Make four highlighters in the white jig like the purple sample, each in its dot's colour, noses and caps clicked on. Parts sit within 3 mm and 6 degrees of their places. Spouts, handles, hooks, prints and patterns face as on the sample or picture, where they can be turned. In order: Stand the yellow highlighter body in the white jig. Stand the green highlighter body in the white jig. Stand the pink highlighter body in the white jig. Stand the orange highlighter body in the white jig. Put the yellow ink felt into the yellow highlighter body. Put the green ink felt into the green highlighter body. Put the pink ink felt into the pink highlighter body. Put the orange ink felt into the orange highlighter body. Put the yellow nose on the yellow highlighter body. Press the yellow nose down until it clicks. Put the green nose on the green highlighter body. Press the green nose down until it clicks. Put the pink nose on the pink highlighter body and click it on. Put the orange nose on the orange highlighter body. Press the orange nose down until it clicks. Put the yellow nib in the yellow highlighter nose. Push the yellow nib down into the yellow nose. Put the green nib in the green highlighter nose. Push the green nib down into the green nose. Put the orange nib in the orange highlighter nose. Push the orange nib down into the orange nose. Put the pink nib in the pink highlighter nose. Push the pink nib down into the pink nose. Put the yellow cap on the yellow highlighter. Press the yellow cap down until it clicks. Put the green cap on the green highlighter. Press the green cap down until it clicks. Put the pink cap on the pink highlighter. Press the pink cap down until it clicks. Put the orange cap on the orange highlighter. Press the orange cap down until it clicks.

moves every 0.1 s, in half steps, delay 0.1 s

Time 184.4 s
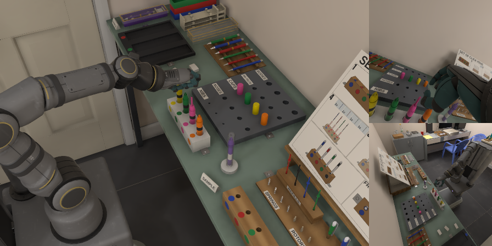C545 R499669456526590536595470508008t515525591i515554592m505536562e408622379

R499500502466476518500
R499506502466476518500
R501508503466478518500
R503512504467480516500e540494523
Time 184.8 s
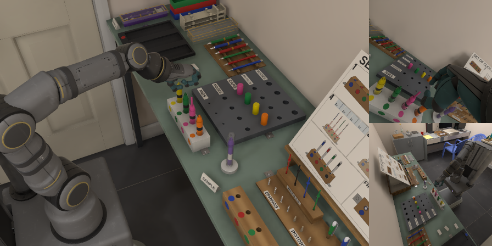C545 R498669455511598518595484527008t515525591i515554592m505536562e417620378

R503518504472482515500
R504520502477484513500
hold
R502506501494496503500
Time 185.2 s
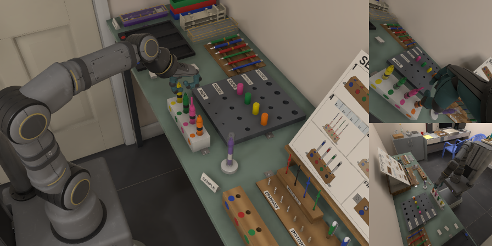C545 R498672455501600501592499539008t515525591i515554592m505536562e423620383

hold
hold
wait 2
Rt500496505i499505506
Rt500485512i498517513
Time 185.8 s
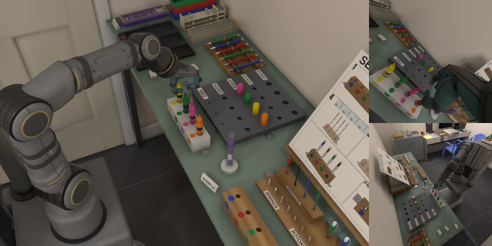C545 R498673456500600500592500540008t515525591i515554592m505536562e424619384

Rt501473513i498529512
Rt499470508i499526506
Ri500519499
Rt498488499i501508499
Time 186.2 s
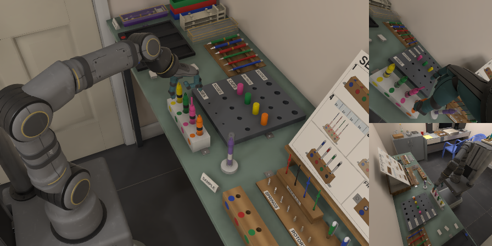C545 R498673456500600500592500539050t515497604i512583605m505537562e424619384

hold
Ri500501500
hold
Rt500508501i500497501
R503504499t500514501i500491501
